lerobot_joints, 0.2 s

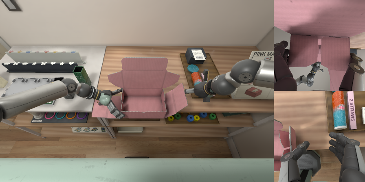R joints 102 68 -123 126 -52 -30 -130, 498 -315 993, 44 0 -90, 0 -100 0, 56, tips 0 -38 145, 23 36 147, 0 36 146, -23 36 147. L joints 50 49 -82 89 -36 29 -59, 479 77 911, -4 -87 -50, 100 -5 1, 126, tips 0 90 135, 23 -87 137, 0 -88 137, -23 -89 137. Torso joints 848. Base. Head 0 56. Camera 125 -2 1563, 56 0 -83, 0 -100 0
{"right_j1.pos": 101.9, "right_j2.pos": 67.7, "right_j3.pos": -123.0, "right_j4.pos": 126.1, "right_j5.pos": -52.3, "right_j6.pos": -30.2, "right_j7.pos": -130.1, "right_grip.pos": 44, "right_thumb_x.pos": 0.0, "right_thumb_y.pos": -37.9, "right_thumb_z.pos": 145.0, "right_index_x.pos": 23.0, "right_index_y.pos": 35.8, "right_index_z.pos": 146.8, "right_middle_x.pos": 0.0, "right_middle_y.pos": 35.7, "right_middle_z.pos": 146.4, "right_ring_x.pos": -23.0, "right_ring_y.pos": 35.9, "right_ring_z.pos": 146.7, "left_j1.pos": 50.3, "left_j2.pos": 49.4, "left_j3.pos": -81.8, "left_j4.pos": 89.4, "left_j5.pos": -36.0, "left_j6.pos": 28.7, "left_j7.pos": -59.4, "left_grip.pos": 100, "left_thumb_x.pos": 0.0, "left_thumb_y.pos": 90.0, "left_thumb_z.pos": 135.2, "left_index_x.pos": 23.0, "left_index_y.pos": -87.3, "left_index_z.pos": 137.4, "left_middle_x.pos": 0.0, "left_middle_y.pos": -87.6, "left_middle_z.pos": 137.3, "left_ring_x.pos": -23.0, "left_ring_y.pos": -88.9, "left_ring_z.pos": 136.9, "t1.pos": 848.3, "forward.pos": 0.0, "left.pos": 0.0, "turn_left.pos": 0.0, "pan.pos": 0.0, "tilt.pos": 55.9}

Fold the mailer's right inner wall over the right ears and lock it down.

{"right_j1.pos": 101.6, "right_j2.pos": 61.6, "right_j3.pos": -121.3, "right_j4.pos": 127.5, "right_j5.pos": -56.1, "right_j6.pos": -32.0, "right_j7.pos": -121.8, "right_grip.pos": 44, "right_thumb_x.pos": 0.0, "right_thumb_y.pos": -37.8, "right_thumb_z.pos": 145.0, "right_index_x.pos": 23.0, "right_index_y.pos": 36.2, "right_index_z.pos": 146.8, "right_middle_x.pos": 0.0, "right_middle_y.pos": 35.5, "right_middle_z.pos": 146.8, "right_ring_x.pos": -23.0, "right_ring_y.pos": 36.2, "right_ring_z.pos": 146.7, "left_j1.pos": 50.3, "left_j2.pos": 49.4, "left_j3.pos": -81.8, "left_j4.pos": 89.4, "left_j5.pos": -36.0, "left_j6.pos": 28.7, "left_j7.pos": -59.4, "left_grip.pos": 100, "left_thumb_x.pos": 0.0, "left_thumb_y.pos": 89.6, "left_thumb_z.pos": 135.6, "left_index_x.pos": 23.0, "left_index_y.pos": -88.0, "left_index_z.pos": 137.0, "left_middle_x.pos": 0.0, "left_middle_y.pos": -88.2, "left_middle_z.pos": 137.3, "left_ring_x.pos": -23.0, "left_ring_y.pos": -85.8, "left_ring_z.pos": 138.9, "t1.pos": 848.4, "forward.pos": 0.1, "left.pos": 0.0, "turn_left.pos": 0.0, "pan.pos": 0.1, "tilt.pos": 55.9}
